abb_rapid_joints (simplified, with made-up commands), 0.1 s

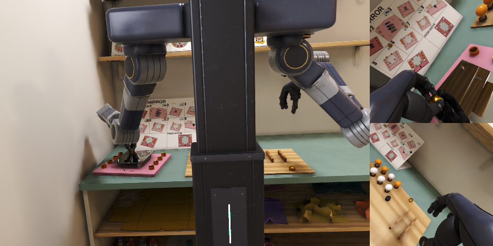R joints 90 45 -64 123 60 -85 -4, 417 -309 254, 14 4 -99, 96 26 14, 50, tips 15 14 124, 24 79 126, 6 79 125, -10 41 66, -22 39 60. L joints 38 44 -10 49 40 -72 -63, 592 419 57, 3 1 -100, -89 46 -2, 10, tips 29 -36 122, 23 -64 125, 4 -59 124, -10 -43 56, -22 -42 51. Torso joints 620. Base. Camera -778 53 460, 98 6 -20, 5 -100 -6
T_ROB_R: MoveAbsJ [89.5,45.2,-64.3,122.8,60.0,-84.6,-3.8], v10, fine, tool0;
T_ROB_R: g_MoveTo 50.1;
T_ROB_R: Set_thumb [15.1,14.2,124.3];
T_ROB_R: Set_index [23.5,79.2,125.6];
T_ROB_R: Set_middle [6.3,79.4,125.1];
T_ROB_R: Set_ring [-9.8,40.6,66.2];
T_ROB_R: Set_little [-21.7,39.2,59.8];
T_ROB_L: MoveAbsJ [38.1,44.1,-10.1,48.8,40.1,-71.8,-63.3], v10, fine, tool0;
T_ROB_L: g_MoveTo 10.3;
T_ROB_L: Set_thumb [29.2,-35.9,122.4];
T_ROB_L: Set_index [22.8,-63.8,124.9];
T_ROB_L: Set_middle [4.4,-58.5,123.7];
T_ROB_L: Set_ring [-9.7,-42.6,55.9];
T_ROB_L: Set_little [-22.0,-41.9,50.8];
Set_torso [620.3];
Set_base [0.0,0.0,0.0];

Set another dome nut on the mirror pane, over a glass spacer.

T_ROB_R: MoveAbsJ [89.6,45.2,-64.3,122.7,60.0,-84.6,-3.9], v10, fine, tool0;
T_ROB_R: g_MoveTo 49.9;
T_ROB_R: Set_thumb [15.0,13.8,124.3];
T_ROB_R: Set_index [24.0,79.6,125.6];
T_ROB_R: Set_ring [-9.9,40.9,66.3];
T_ROB_R: Set_little [-21.5,39.3,59.8];
T_ROB_L: MoveAbsJ [38.1,44.4,-10.1,48.2,40.3,-72.1,-63.4], v30, fine, tool0;
T_ROB_L: g_MoveTo 0.0;
T_ROB_L: Set_thumb [25.2,-40.9,121.4];
T_ROB_L: Set_index [22.8,-59.8,123.9];
T_ROB_L: Set_middle [5.4,-56.5,122.7];
T_ROB_L: Set_ring [-9.8,-42.8,55.7];
T_ROB_L: Set_little [-21.7,-42.0,50.7];
Set_base [-0.1,-0.1,0.0];
